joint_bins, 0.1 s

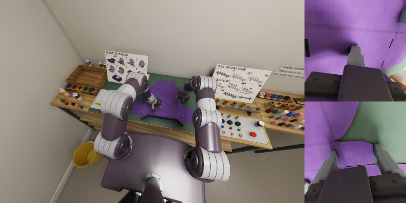R joints -3 80 -13 81 7 29 -5, 557 -147 868, 4 6 -100, 3 -100 -6, 85. L joints -8 45 48 70 83 27 -69, 462 28 868, 13 -48 -87, 0 -88 48, 0. Torso joints 822. Base. Camera 8 13 1683, 52 10 -85, 19 -98 0

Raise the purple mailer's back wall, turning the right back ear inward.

127 127 128 129 128 128 129 230 128 128 128 128 128 128 128 14 128 128 128 128
